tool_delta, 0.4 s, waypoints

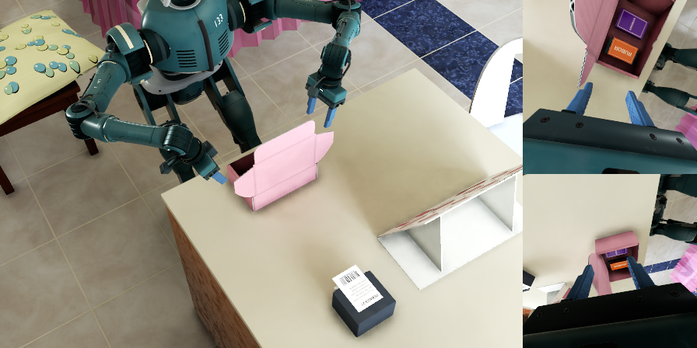R -187 1333 1079, 33 91 26, -54 -4 84, 60. L 104 1330 1268, -18 98 -12, -66 -3 75, 60. Base. Camera 1536, -4 78 62, 100 5 0

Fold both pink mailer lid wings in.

R492476502501500500500 L494457490496499518500 B500500500
